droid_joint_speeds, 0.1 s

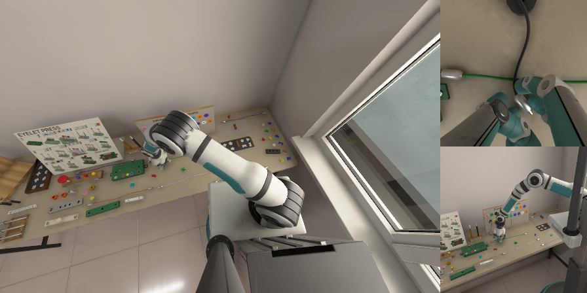R joints -57 63 83 -8 23 -157, 419 535 24, 15 14 -98, -73 -65 -21, 38, tips 0 28 100, 15 -5 147, 16 21 147, -15 21 146, -15 -5 146. Torso joints 789. Base. Camera 7 185 917, 48 -4 -88, -8 -100 0

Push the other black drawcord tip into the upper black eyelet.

[0.00, 0.00, 0.00, 0.00, 0.00, 0.00, 0.76, 0.000, 0.000, 0.000, 0.000, 0.000, 0.000, 0.000, 0.000, 0.000, 0.000, 0.000, 0.000, 0.000, 0.000, 0.000, 0.000, 0.000, 0.000, 0.00]
